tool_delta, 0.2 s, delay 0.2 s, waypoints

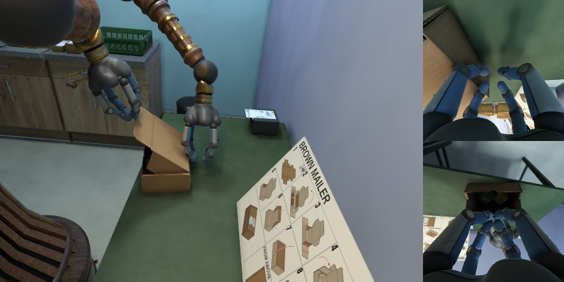R -220 424 769, 37 93 4, 57 -26 78, 10, tips 0 -15 179, 18 0 179, 0 15 179, -15 0 179. L -2 586 783, -2 90 -43, 77 28 57, 34, tips 0 26 179, 27 0 179, 0 -27 179, -27 0 179. Base. Camera 1453, 4 55 83, 100 -6 0

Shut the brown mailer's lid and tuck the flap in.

R500500500500500500490t500509500i487500500m500491499r509500499 L500500500500500501501t500499500i500500500m501500500r499500500 B500500500
